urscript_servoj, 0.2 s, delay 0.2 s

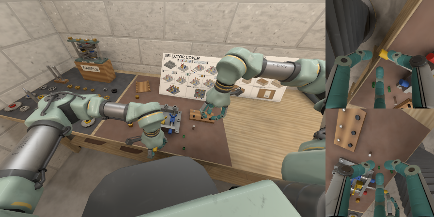R joints 107 64 -97 128 -116 112 55, 376 -300 992, 0 0 -100, -88 47 0, 23, tips 0 -20 147, 16 10 146, -16 9 146. L joints 84 9 -93 122 -132 109 114, 322 -26 884, -1 0 -100, 82 58 0, 36, tips 0 26 147, 22 -13 147, -22 -13 147. Torso joints 342. Base. Head -12 46. Camera 104 -19 1378, 67 -15 -72, -21 -98 0
servoj([1.8652, 1.1213, -1.6996, 2.2269, -2.0282, 1.9529, 0.9559]) # right
rq_move(214) # right
set_thumb([0.000, -0.020, 0.147]) # right
set_index([0.016, 0.010, 0.146]) # right
set_middle([-0.016, 0.009, 0.146]) # right
servoj([1.4625, 0.1523, -1.6199, 2.1351, -2.3116, 1.9097, 1.9861]) # left
rq_move(191) # left
set_thumb([0.000, 0.026, 0.147]) # left
set_index([0.022, -0.013, 0.147]) # left
set_middle([-0.022, -0.013, 0.147]) # left
set_torso([0.342])
set_base([0.000, 0.000, 0.0000])
set_head([-0.2151, 0.8061])

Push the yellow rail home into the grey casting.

set_thumb([0.000, -0.021, 0.147]) # right
set_index([0.017, 0.009, 0.146]) # right
set_middle([-0.016, 0.010, 0.146]) # right
servoj([1.4294, 0.1573, -1.6531, 2.1266, -2.3488, 1.8868, 1.9901]) # left
